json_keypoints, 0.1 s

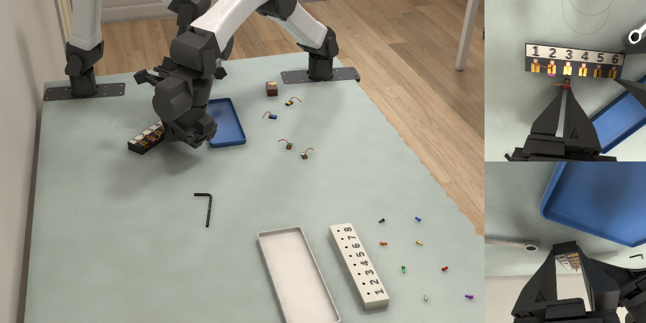R 235 -65 22, 42 -36 -83, 66 75 1, 39. L 334 -88 25, -22 -20 -95, -68 73 0, 9. Camera 1439 -38 731, -81 8 -58, 11 99 -2
{"right": {"points": [184.9, -22.0, 122.1, 215.7, -87.5, 21.9, 254.9, -42.8, 22.3]}, "left": {"points": [360.5, -63.8, 139.6, 324.4, -77.5, 25.1, 344.0, -98.6, 25.0]}}

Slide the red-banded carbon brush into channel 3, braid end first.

{"right": {"points": [185.1, -21.8, 122.1, 217.2, -85.8, 21.9, 253.7, -44.1, 22.4]}, "left": {"points": [356.0, -67.6, 140.5, 321.5, -84.0, 26.1, 337.8, -101.6, 26.2]}}
